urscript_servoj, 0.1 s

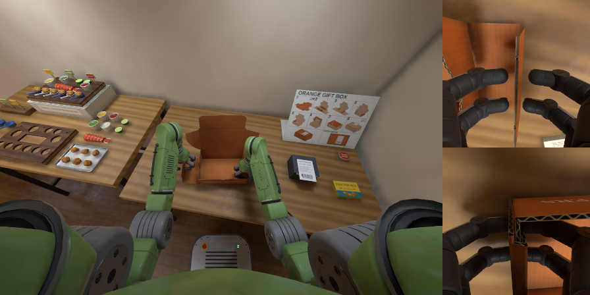R joints -9 -26 67 62 136 131 52, 436 -124 873, -4 6 -100, 0 100 6, 6, tips 19 -12 127, 18 10 126, -18 10 127, -18 -12 127. L joints -1 -26 77 59 125 142 36, 459 188 935, 0 -1 -100, -1 100 -1, 20, tips 18 20 129, 18 -16 129, -18 -16 129, -18 16 129. Torso joints 761. Base. Head 0 54. Camera 105 0 1597, 58 0 -81, 0 -100 0
servoj([-0.1625, -0.4573, 1.1681, 1.0819, 2.3676, 2.2932, 0.9085]) # right
rq_move(244) # right
set_thumb([0.019, -0.012, 0.127]) # right
set_index([0.018, 0.010, 0.126]) # right
set_middle([-0.018, 0.010, 0.127]) # right
set_ring([-0.018, -0.012, 0.127]) # right
servoj([-0.0210, -0.4546, 1.3406, 1.0328, 2.1775, 2.4844, 0.6299]) # left
rq_move(215) # left
set_thumb([0.018, 0.020, 0.129]) # left
set_index([0.018, -0.016, 0.129]) # left
set_middle([-0.018, -0.016, 0.129]) # left
set_ring([-0.018, 0.016, 0.129]) # left
set_torso([0.761])
set_base([0.000, 0.000, 0.0000])
set_head([-0.0013, 0.9501])

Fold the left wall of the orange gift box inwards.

servoj([-0.1592, -0.4579, 1.1629, 1.0838, 2.3755, 2.2877, 0.9086]) # right
rq_move(255) # right
set_thumb([0.019, -0.010, 0.127]) # right
set_index([0.018, 0.004, 0.124]) # right
set_middle([-0.018, 0.004, 0.124]) # right
set_ring([-0.018, -0.001, 0.119]) # right
servoj([-0.0227, -0.4441, 1.2969, 1.0470, 2.1968, 2.4486, 0.6560]) # left
rq_move(212) # left
set_thumb([0.018, 0.020, 0.131]) # left
set_index([0.018, -0.019, 0.131]) # left
set_middle([-0.018, -0.020, 0.131]) # left
set_ring([-0.018, 0.020, 0.131]) # left
set_base([0.000, 0.000, 0.0001])
